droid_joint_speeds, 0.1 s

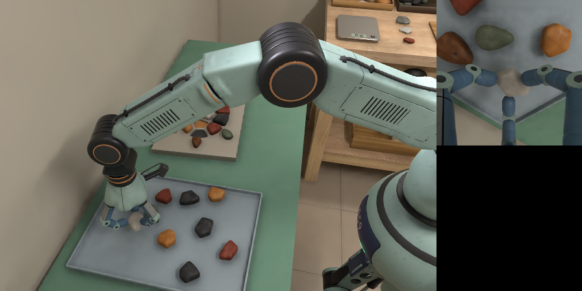R joints -5 56 63 0 57 -95, 645 59 55, 0 0 -100, -17 98 0, 34, tips 0 -25 132, 22 12 133, -21 12 132. Torso joints 322. Base. Camera 388 532 765, 9 -72 -69, -99 -11 -1

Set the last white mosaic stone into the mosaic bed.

[0.05, -0.15, 0.08, 0.01, 0.06, 0.21, 0.87, 0.000, 0.000, 0.000, 0.000, 0.000, 0.000, 0.000, 0.000, 0.000, 0.000, 0.000, 0.000, 0.00]
